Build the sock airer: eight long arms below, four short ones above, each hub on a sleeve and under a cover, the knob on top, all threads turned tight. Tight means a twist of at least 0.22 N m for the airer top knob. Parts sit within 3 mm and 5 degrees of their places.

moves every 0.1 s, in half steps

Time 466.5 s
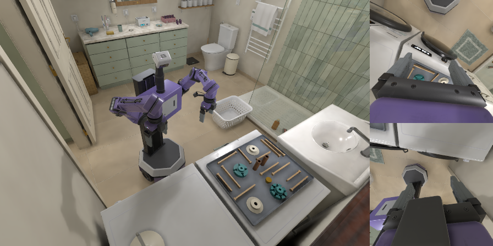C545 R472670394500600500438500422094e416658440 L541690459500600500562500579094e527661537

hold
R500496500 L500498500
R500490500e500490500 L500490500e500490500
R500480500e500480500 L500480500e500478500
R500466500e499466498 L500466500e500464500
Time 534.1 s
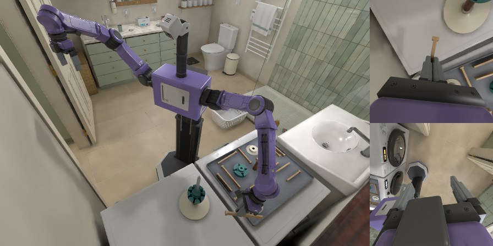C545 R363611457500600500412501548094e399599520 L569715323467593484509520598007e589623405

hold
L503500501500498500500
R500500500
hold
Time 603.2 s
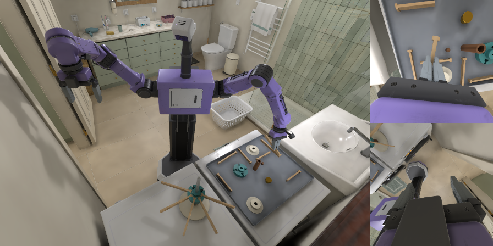C545 R407611391500600500400500496094e405598463 L649723424506596472402501480007e593605442

L362446404503556501500e383466494
L359450403503556501500e388472500
L357454404503554501500e393478505
L356458405501554502500e399484508
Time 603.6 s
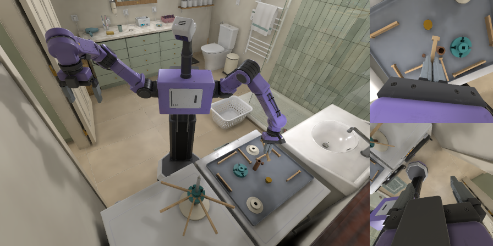C545 R407611391500600500400500496094e406598463 L628715409498596473400501509007e575600442

L354462406501554502500e406490509
L353466404499554503500e413496510
L353468404499554503500e434494515
L351472405499554503500e458492519
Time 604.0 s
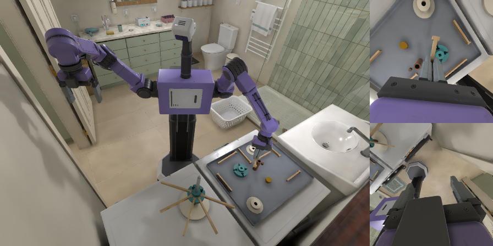C545 R407611391500600500400500496094e406598463 L606709394491596475407501537007e561599443

L349476406499554503500e477490516
L348480407499554503500e494494510
L348482407497554504500e493502499
L346488408497552504500e501510488
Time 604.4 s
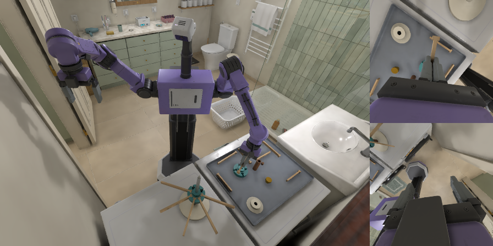C545 R407611391500600500400500496094e406598463 L583706380484596479421500562007e557598445

L346494408497552504500e496520475
L345502410496550504500e504528464
L348508413496548504500e500538455
L362518422496542504500
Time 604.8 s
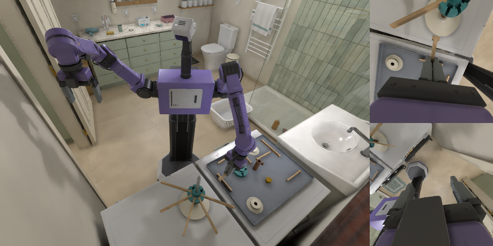C545 R407611391500600500400500496094e406598463 L559706366477596484441500581007e556602440

L382524434496536504500e496548453
L412530455496526504500e504540460
L443528471497516504500e512530470
L470520484e511518481
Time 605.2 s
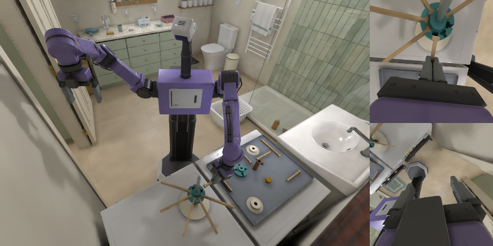C545 R407611390500600500400500496094e405598463 L544710358473595487455500589007e556609434

L487512493499504503500e508510489
hold
hold
hold
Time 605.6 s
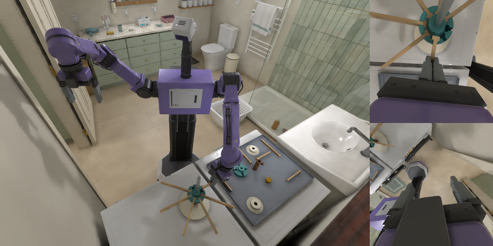C545 R407611391500600500400500496094e405598463 L542712357472595487456500590007e557610433

L496502496502500499500
L492508493503500496500
L492514493
L493518495
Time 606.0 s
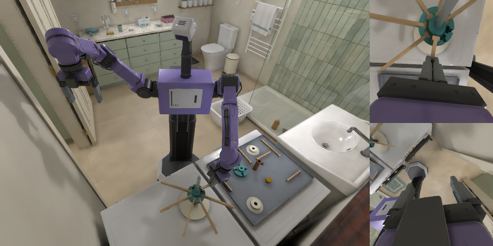C545 R407611391500600500400500496094e405598463 L541713356473596488456499590007e556611432

L496516496
L499516498
L500514500
L500512500
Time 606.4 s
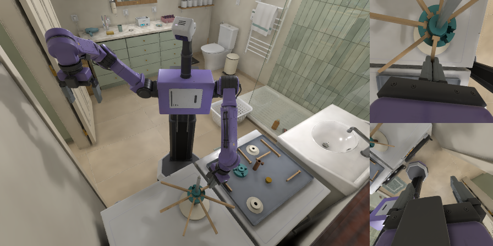C545 R407611391500600500400500496094e405598463 L541716356474596488456499590007e555613430

L500510500
L500508500
hold
L500506500502500499500
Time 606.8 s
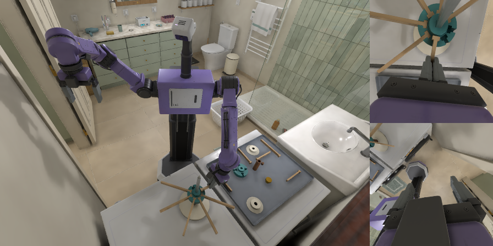C545 R407611391500600500400500496094e405598463 L541716356473595487456500590007e556613430

hold
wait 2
L500502500
L500500500
L500496500
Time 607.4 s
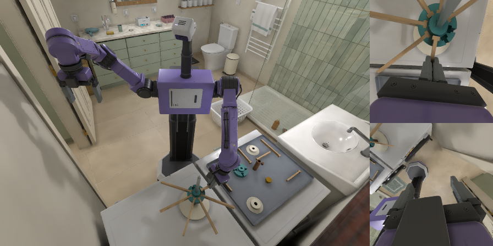C545 R407611391500600500400500496094e405598463 L541716356473596488456499590007e556614430

L500494500
L500496500
L501500502
L501504502
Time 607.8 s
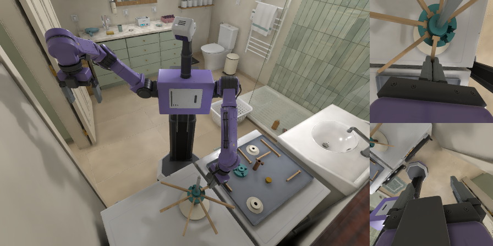C545 R407611391500600500400500496094e405598463 L541716356474596488456499590007e556613430

hold
L500504500
L500504500
hold
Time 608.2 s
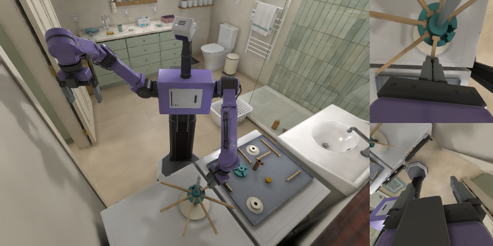C545 R407611391500600500400500496094e405598463 L541717356474596488456499590007e556614430

hold
hold
L500504500
L500508500
L500514500
